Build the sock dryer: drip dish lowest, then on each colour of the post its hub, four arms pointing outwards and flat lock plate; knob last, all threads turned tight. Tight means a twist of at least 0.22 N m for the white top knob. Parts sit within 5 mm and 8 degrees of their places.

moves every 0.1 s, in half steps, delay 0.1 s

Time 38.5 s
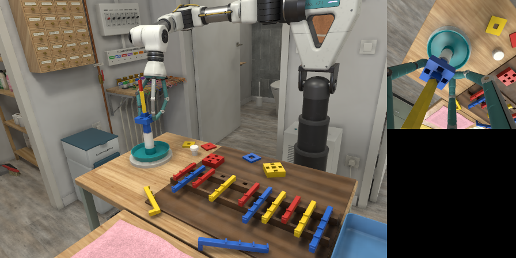C522 R451581479488596477589500454035t500439699i503504699m497504699e486494579

R504542501
R504530501
R504516501
hold
hold
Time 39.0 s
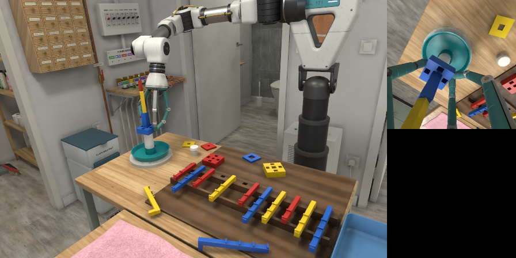C522 R451590479488596476589500454035t500439699i503504699m496504699e485496578

hold
Rt500516500i483489492m517489492
R503496500t500501500i500500501m500500501
Rt500499500i501500500m499500500
Rt500499500i501500500m499500500
Rt500499500i501500499m499500499
R503494500t500498500i502501499m498501499
R504482501t500492500i511505499m489505499
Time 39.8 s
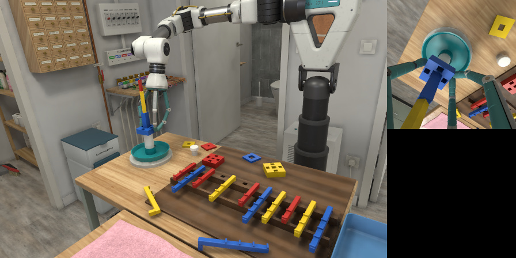C522 R451590479488596477589500454040t500436699i505506700m494505700e485496578

R506468505t500487501i522511500m477512500
R515462520t500485500i529514500m471515500
R526464538t500485500i531516500m469517500
R537472560t500485500i530517500m470517500
R544476573t500485500i526515500m475514500
